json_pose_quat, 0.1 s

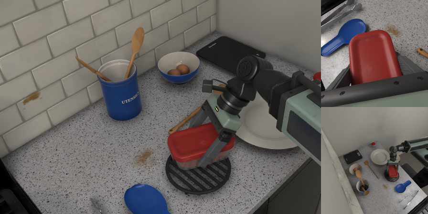R 55 588 999, -53 27 -81, 44 90 1, 97. Camera -418 99 1745, 46 60 -66, 74 -67 -9
{"arm": {"position": [0.055, 0.588, 0.999], "rotation": [0.303, -0.215, -0.925, -0.076], "gripper": 0.097}}

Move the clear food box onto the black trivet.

{"arm": {"position": [0.041, 0.587, 1.000], "rotation": [0.308, -0.204, -0.927, -0.070], "gripper": 0.092}}
